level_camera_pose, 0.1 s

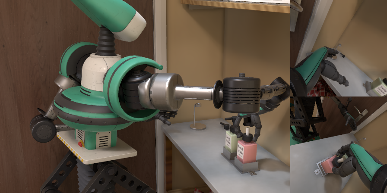R 357 523 1229, 0 100 1, -72 -1 69, 43, tips 15 18 124, 24 76 125, 7 76 125, -10 40 66, -22 39 60. L 103 546 1517, 92 30 -26, -31 14 -94, 96, tips 15 12 123, 21 -106 124, 4 -106 125, -13 -107 122, -28 -104 102. Base. Camera 652, -1 28 96, 100 3 0
R589631557500600501428499569043t500500500i500500500m500500500r500500500l500500500 L526636629592530474469514406096t500500500i500500500m500500500r500500500l500500500 B500500500

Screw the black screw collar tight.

R589631557499600500426499567044i500501500r500499500l500499499
